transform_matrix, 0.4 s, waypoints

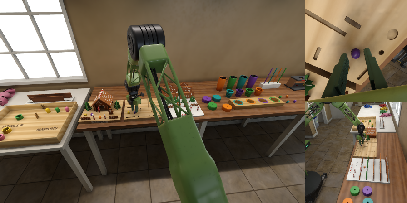R 885 235 30, 0 -1 -100, -69 -72 0, 32. Base. Camera 26 186 757, 80 -9 -60, -11 -99 0
matrix: 0.724 -0.690 0.004 0.885 -0.690 -0.724 -0.006 0.235 0.007 0.002 -1.000 0.030; gripper: 0.032
base: 0.000 0.000 0.000

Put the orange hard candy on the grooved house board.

matrix: 0.833 -0.553 0.005 0.913 -0.553 -0.833 -0.003 0.090 0.006 0.000 -1.000 0.067
